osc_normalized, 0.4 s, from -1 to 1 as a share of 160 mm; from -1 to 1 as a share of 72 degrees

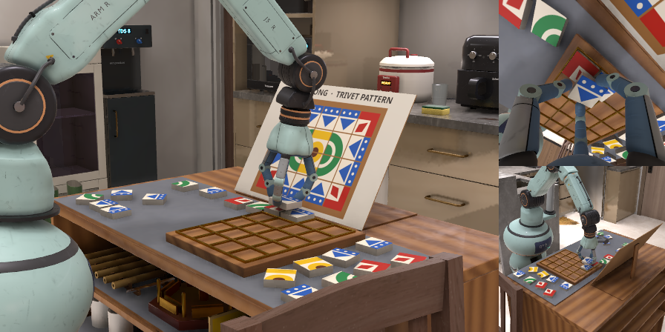R 489 -53 71, -9 12 -99, 13 -98 -13, 45, tips 0 -25 145, 31 15 146, -29 13 146. Base. Camera -385 -1038 418, 61 76 -21, 78 -63 0

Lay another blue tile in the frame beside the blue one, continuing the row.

[0.069, -0.376, -0.002, 0.007, 0.018, -0.094, 0.58, 0.000, 0.000, 0.000, 0.000, 0.000, 0.000, 0.000, 0.000, 0.000, 0.000, 0.000, 0.000]
